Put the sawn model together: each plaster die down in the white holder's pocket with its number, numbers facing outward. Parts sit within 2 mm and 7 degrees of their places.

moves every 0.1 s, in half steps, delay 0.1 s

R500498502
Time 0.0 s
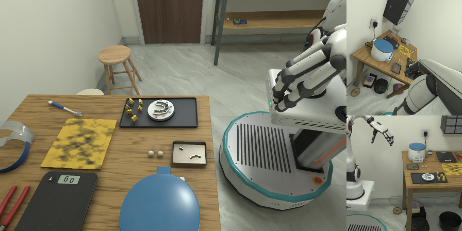C549 R577569314500600500402500522136t521485675i530648677m506649678r482650673l460647646e638498412

B504503500
B515510500
B529519500
R494502501 B538525500
B540526499
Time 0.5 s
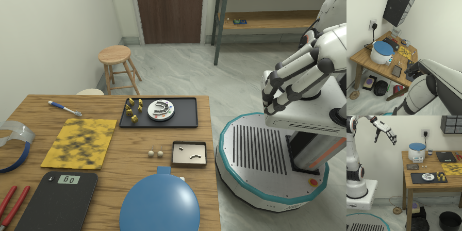C549 R568568311499600500402499522136t521484675i530648677m506649678r482650673l460647646e631498409

B535522499
B523515500
B510506500
hold
hold
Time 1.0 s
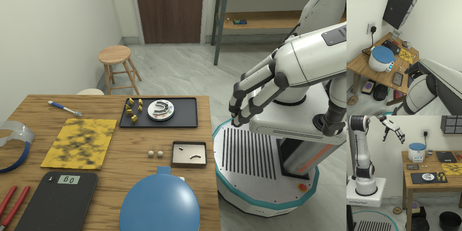C549 R553568306500600500402500522136t521484675i530648677m506649678r482650673l460647646e614499403

hold
hold
hold
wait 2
Ri498500500m500488500r500497501
Ri496500500m500457491r500465500l501486506
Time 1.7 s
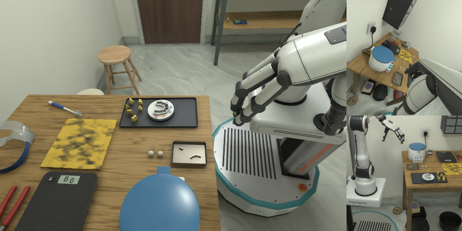C549 R553569306500600500402500522136t521484675i530648677m506649678r482650673l460647646e614498403

Ri493500499m501426462r501423476l505444506
Ri494500499m503432441r503419439l510414476
Rm505463442r503450431l508431440
Rm502490468r502485454l504469439
Rm500498488l501497469
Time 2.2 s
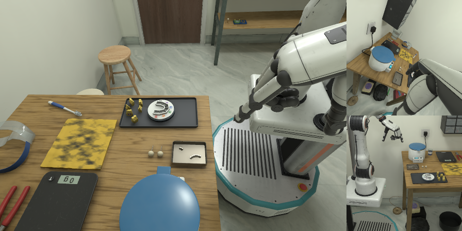C549 R553568306500600500403500522100t521484675i522648676m509564619r485558616l469558621e614498403

Rm500499496l501500492
Rr501500497l501500497
R497498506t500504501i500488502r500501495l500501495
R490498510t500510501i500483502
R480500521t500512501i500483501
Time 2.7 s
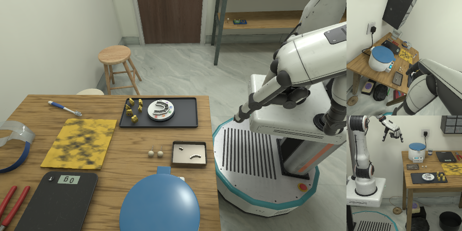C549 R553568306500600500402500522097t522485675i522645677m509562606r486556596l470555587e614499403

R463500536t500513500i500487500
R449498552t499512500i499487500
R434500566500502500500t499513500i499487500
R425502572t500513500i500487500
R422504576500502502500t500512500i500488500
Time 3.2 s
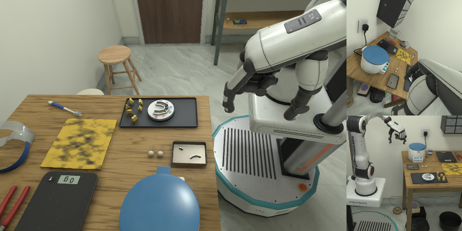C549 R540569318501600500403501523060t521508677i521617678m509562605r486557594l469556585e620499408

R420504578t500511500i500488500
R420508578499504504500t500511500i500488500
R420512578t500510500i500488500
R422514578t500510500i500488500
R422518578502502502500t500510500i500488500
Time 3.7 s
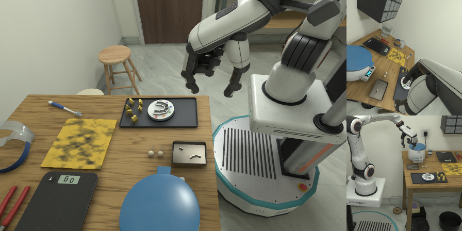C549 R517572338501600499403502524033t521526677i522598678m509562605r486557594l469556585e625500406

R424522576t500511500i500495500
R423526574501504504500t500511500i500495500
R424530574t500511500
R424534574t500501499i500496499l501500499
R425536572501502504500t501504498i501493498m500500498r500501497l501500497
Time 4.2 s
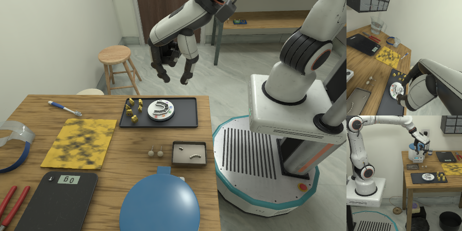C549 R496579358502600499403502525011t521542677i522588678m509562605r486557594l469556585e620498398

R427540571t500503500i499500500m500500501r500501500l501500500
R429544571501502504500t500502500i500499500m500500501r500501500
R429548571501504504500t500504499i500497499m500500498r500500498l500500498
R430552567t500499501i500502501m500501500r500500501l500499500
R437552562t500499501i500502501m500500501r500500501l500500501
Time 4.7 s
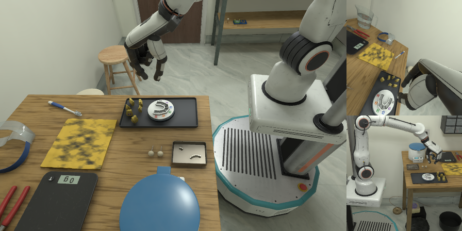C549 R476591376502600499404502527006t522546675i523583677m509562604r486557592l470556583e604499393

R449546552t500502500i500498500m500500499r500501500l501500500
R458536542501502504500t500501500i500501500m500500501r500500501l500500501
R473524528t500501500
R485512516r500499501l500500501
hold
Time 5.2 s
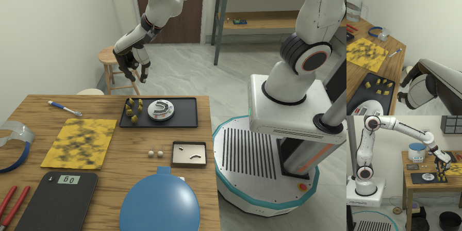C549 R464601387501600499404501527008t521545676i522586678m509562606r486557594l469555585e593500393

hold
hold
hold
hold
hold
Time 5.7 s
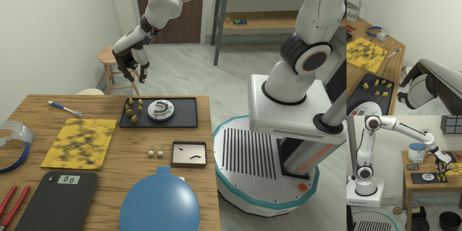C549 R464601388500600500404500527008t521545676i522587678m509562606r486557594l470555585e593500393

R504496501
hold
hold
hold
R500500498500502500500
R499500492500506500500
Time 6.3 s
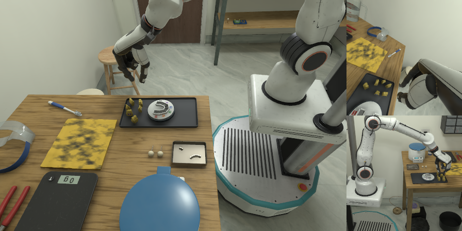C549 R464601388500600500404500528008t521545676i522587678m509562606r486557594l470555585e593500393

R499500482500510500500
R499500471502514500500
R499504457502522502500
R497508445502528502500
R496514430502534500500
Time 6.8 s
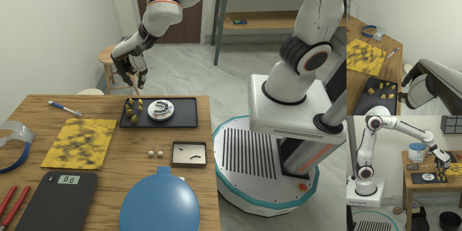C549 R463602378499600500410499544008t521545676i522587678m509562606r486557594l470555585e590501390

R495522424502538500500
R496528430502536500500
R498530441502530500500
R499522459500520500500
R500514476500512500500
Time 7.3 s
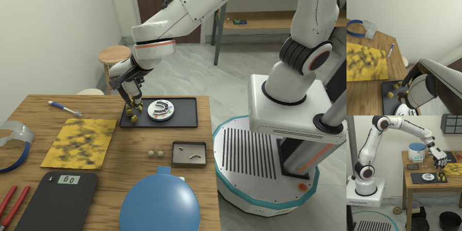C549 R462609361498600502428497569008t521545676i522587678m509562606r486557594l470555585e578506380

R499504492
hold
hold
hold
R502504498
R503512496
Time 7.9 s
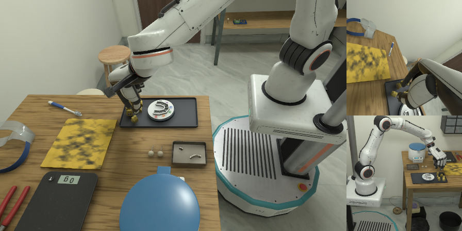C549 R462610360498600502429497570008t521545676i522587678m509562606r486557594l470555585e577507379

R503520496498500502500
R501526496
R502530498
R502530498
R502524500
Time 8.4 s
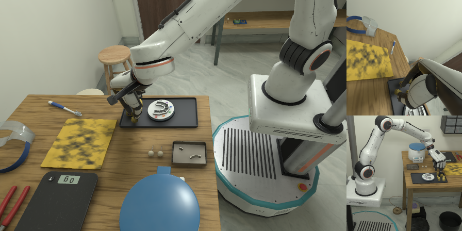C549 R462616358498600501429498570008t521545676i522587678m509562606r486557594l470555585e575508378

R502520500
R504514503
R504510503
R502506502
hold
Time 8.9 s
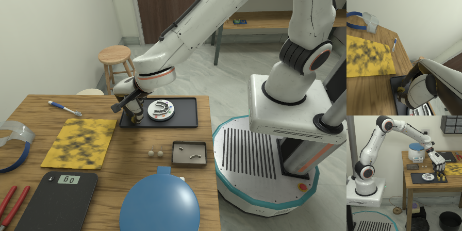C549 R462622358498600501429498571008t521545676i522587678m509562606r486557594l470555585e572510377

hold
R502498500t500502500i500497500
Rt500505500i500495500
Ri500495500
Rt500504500i500496500
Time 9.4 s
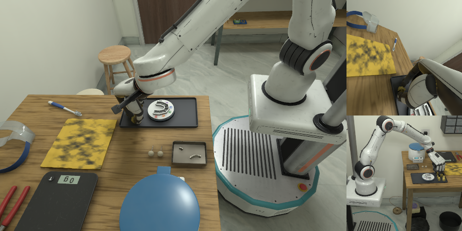C549 R462623358498600501429498570003t522548676i522583678m509562606r486557594l470555585e572510377

Rt499500500i500499500
Rt500503499i501496499m500500497r500501497l501500498
Ri501496498m500499495r500500496l501500496
Rt501505499i501495499r500500496
Rm500500495r500500496l501501496
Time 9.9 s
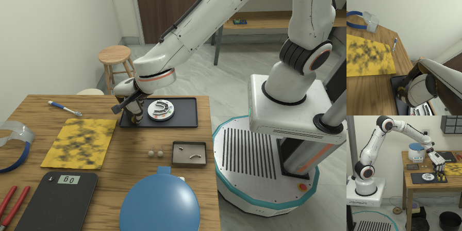C549 R462623358498600501429498570001t521549676i523581678m509562602r486557591l470555582e572510377

Rm500500495r500501496
Rl500501497
Rm500500497r500501497l500501498
R502492502
R502486502
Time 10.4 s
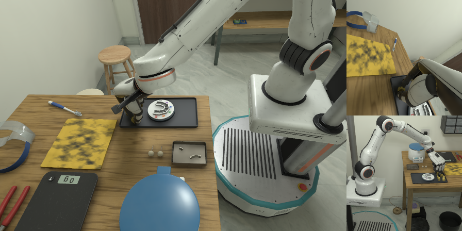C549 R462623358498600501429498570001t522549677i523581679m509562597r486558586l470557578e572510377

R502476500
R502470500
R502464500
R502462502500498500500
R504464503500492500500
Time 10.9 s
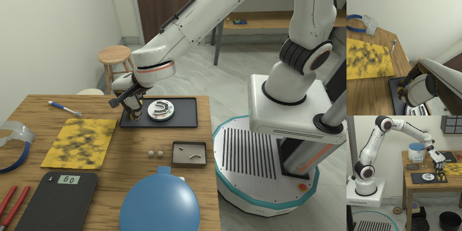C549 R462615358497600501429497570001t522549677i523581679m509562596r486558585l470557577e576508378

R508468503500484500500
R511474504500470500500
R515482505498460500500
R519490507498452500500
R519492507498448500500
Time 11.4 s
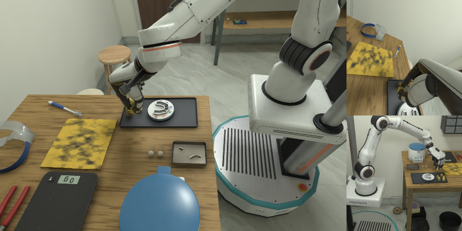C549 R464609359498600501413498550001t522549677i523581679m509562596r486558585l470557577e585503384

R517494507498452500500
R517496505498456500500
R515498505498462502500
R513498506498466502500
R511498506498472500500
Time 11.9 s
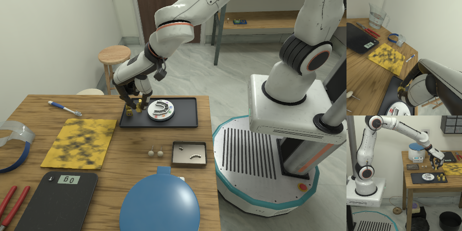C549 R468609360498600500401498513001t522549677i523581679m509562596r486558585l470557577e592501389

R509498506498476500500
R507496505498478500500
R507498505498478500500
R508498503498480500500
R508498503500482500500
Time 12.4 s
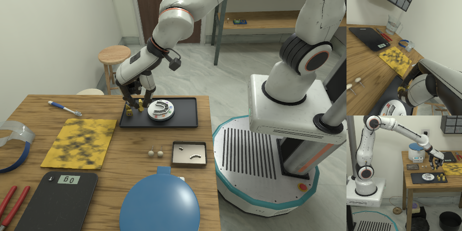C549 R470608361499600499401499487001t522549677i523581679m509562596r486558585l470557577e594500391

R508498503500482500500
R508498503498480500500
R507498505498480500500
R510498504498480500500
R510500504500480500500
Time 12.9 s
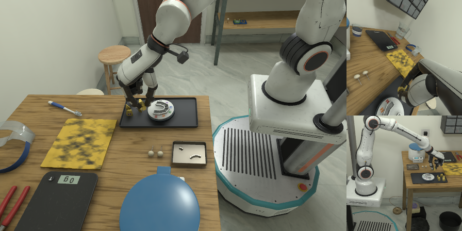C549 R472608361499600499405499469001t522549677i523581679m509562596r486558585l470557577e594500392

R510500504500478500500
R510500504498476500500
R509498506498474500500
R511498504500472498500
R511500504500470498500
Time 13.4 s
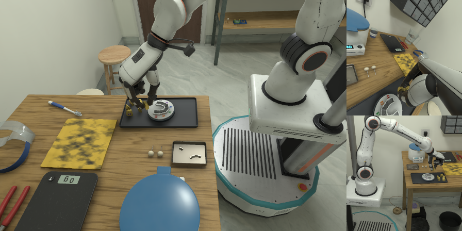C549 R474609362499600499414499448001t522549677i523581679m509562596r486558585l470557577e593500393

R511500504498466500500
R513500506498462500500
R515500507500458498500
R515502507500454498500
R517502507498452498500
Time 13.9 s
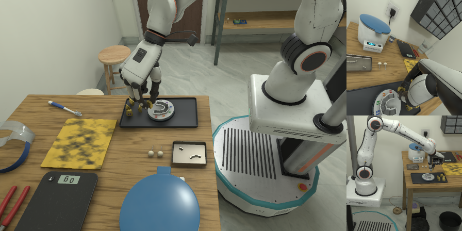C549 R477609363499600499435499424001t522549677i523581679m509562596r486558585l470557577e589501394

R519502507498450498500
R517502505500452498500
R513504504500460498500
R511502506501472496500
R507500505501484496500
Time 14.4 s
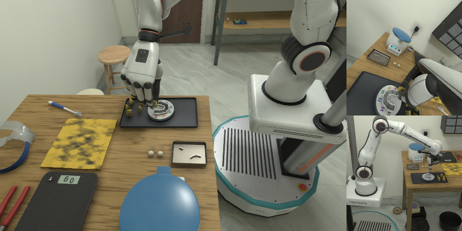C549 R481610364499600499475499403001t522549677i523581679m509562596r486558585l470557577e579505396

R506500503500492498500
Rt502505499r499501499
R502498500500500498500
R502498500
R502500500
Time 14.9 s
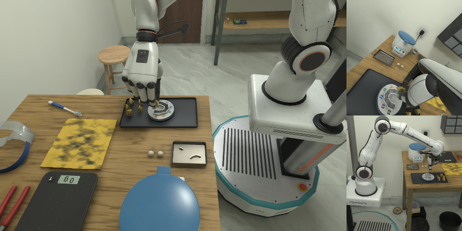C549 R482610364501600499481500402001t523549677i523581679m509562596r486558585l470557577e577505396

R502504500
R500508498502502500500
R500514498
R500518498502502500500
R502522500
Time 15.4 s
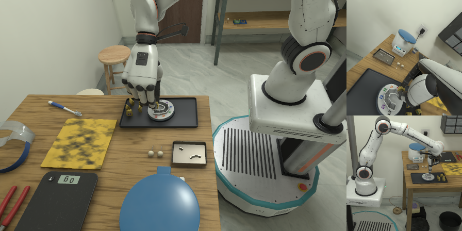C549 R481612364501600501480501402001t523550677i523581679m509562596r486559585l470557577e576506396

R502520500
R502516500
R502512500
R502510500
R502506502
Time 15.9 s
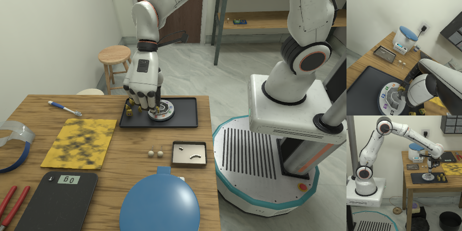C549 R481618363501600501479501402001t523550677i523581679m509562596r486559585l470557577e574507396

R502504502
R504502501
R504502501t499504498
hold
hold
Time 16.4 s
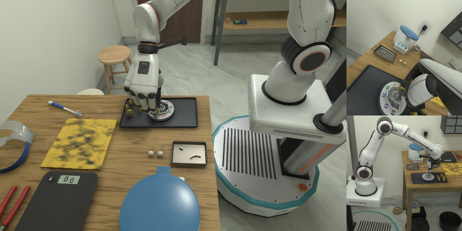C549 R481619363501600501479501402001t522550676i523581679m509562596r486559585l470557577e574507396

hold
Rt500503500i500497499
Rt500501500i500499500
Rt500499500i500501500
Ri500501500
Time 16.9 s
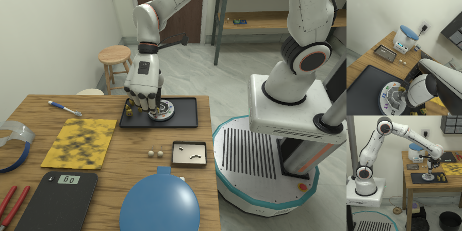C549 R482619363501600501479501402002t522549676i523581679m509562596r486559585l470557577e574507396

Rt500498500i500502500
Rt500497500i500503500
Rt500497500i499504500
Rt500499500i499504500
Rt500502500
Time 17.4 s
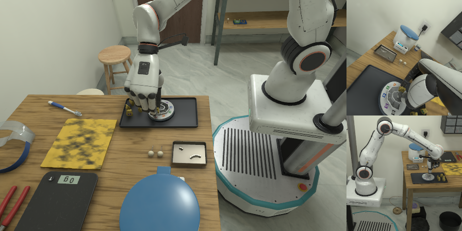C549 R482619363501600501479501402007t522545676i523585679m509562596r486559585l470557577e574507396

Rt500501500i500503500m500500503r500500503l500499502
Ri500502500m500501505l501498504
Rm500502505l501498506
Rt500499500m500500503r500500503l501499504
Ri500499499m499500503r500500503
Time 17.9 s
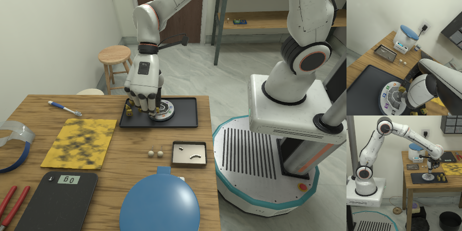C549 R482619363501600501479501402008t522546676i522588679m509563601r486558588l470555582e574507396

Rr500500503l500500502
R502496502m500500503r500500503
R502492502i499500500
R502486500m500499502r500499502
R502478500
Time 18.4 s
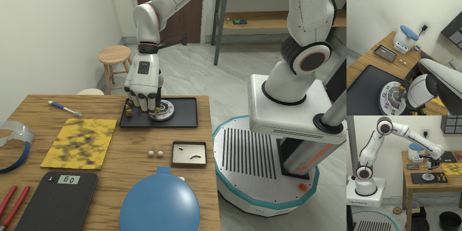C549 R482618364501600501479501402008t522546676i522587678m509563605r486558592l469555585e574507396

R502472500
R500470502
R497468504500502500500
R490472509500510500500
R481478515500518500500
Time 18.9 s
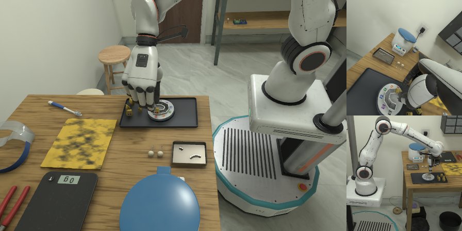C549 R481611364501600501478501403008t522546676i522587678m509562606r486557594l469555585e577505396

R469486525498530500500
R458492531498542502500
R449496538497550504500
R444498541499554504500
R442500543499556504500i501500500
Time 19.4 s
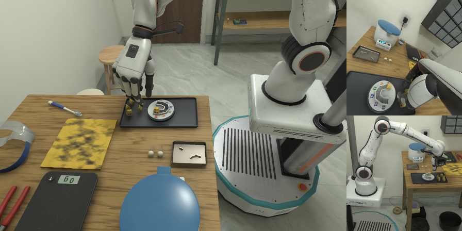C549 R470609371501600499445500417008t522546676i522587678m509562606r486557594l469555585e578505397

R444500541499554506500m499500500
R454502535501546506500
R465502527501534504500
R477502516501522504500
R488500510501514504500
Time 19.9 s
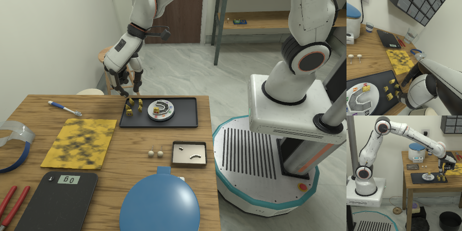C549 R456609380500600498416498446008t522546676i523587678m508562606r486557594l469555585e576506398

R497500504
hold
hold
hold
R502504500499500504500
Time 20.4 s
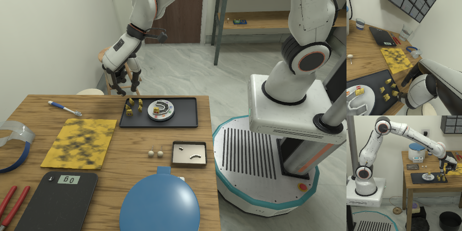C549 R455610381498600498414498450008t522546676i523587678m508562606r486557594l469555585e577505398

R502512502497500508500
R503520505496500510500
R503528505496500510500
R501530504
R501530504497502504500
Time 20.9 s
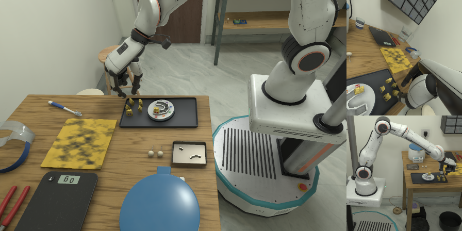C549 R455615381492600496414491450008t522546676i523587678m508562606r486557594l469555585e576506398

R502526502m499500500
R502520500
R502514500
R504512501i501500500m499500500
R504506501
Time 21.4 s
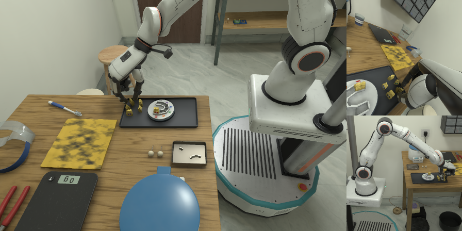C549 R454621381491599495414489450008t522546676i523587678m507562606r486557594l469555585e574507399

R502502500
Ri501501500
hold
Rt500502500i500500501
Rt500504500i500498500
Ri500497500m499500500
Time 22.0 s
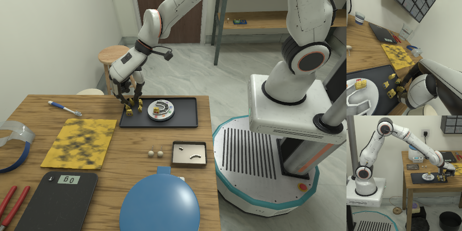C549 R454622381491599495414489450007t522547676i525587678m507562606r486557594l469555585e573507399

Rt499504500i500495500
Rt500504500i500497500
Ri500496500
Rt500500499i499499500m501500499r500500499l501500499
R504498501i499499499m501500498r500500498l501501498
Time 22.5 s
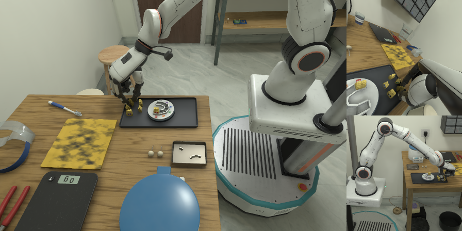C549 R454622381491599495414489450000t521551677i525583679m506562606r486557594l470555585e573507399

R506496501i499500499m501500497
R508496499t500502500i499499499m501500497r500500498
R510498500l500500499
R506500499503500494500i499499500
R500500500506500491500m501499499
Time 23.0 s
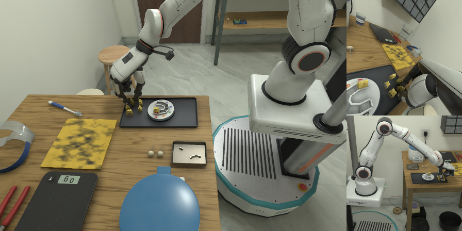C549 R456622381491599495414490450001t521550676i524582678m508562602r486557591l470556582e574507398

R498502500506500491500
R500502500503500492500
hold
hold
hold
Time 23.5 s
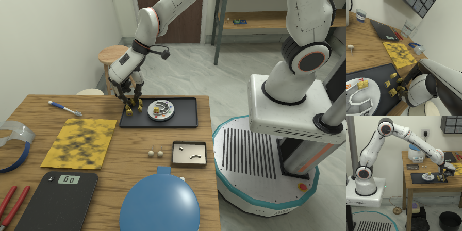C549 R456623381498600498413497450000t521550676i523582678m509562602r486557591l470556582e572507398

R502494500t500504499i500497499m500500499r500501498l501500499
R502486500i500496499m500500497r500501497l500501497
R502476500m500500496r500501496
R502468500m500500496l500501497
R502464500r500501498
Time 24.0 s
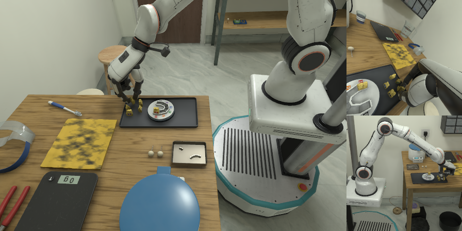C549 R456620381497600498413497450000t521551676i523582678m509562598r486558587l469557579e574507398

R502462498500498500500t499504499m500500498r500501498l501500498
R507464497500492500500
R513468494500484500500
R522476490500474500500
R531482483500464500500
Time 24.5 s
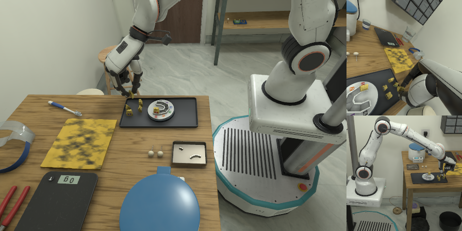C549 R458610380497600499420497440000t520551676i523582678m509562596r486559585l470557577e578505398

R538488480500456500500
R542494477498448500500
R545498475498444498500
R545500475498444498500
R545500475498444498500
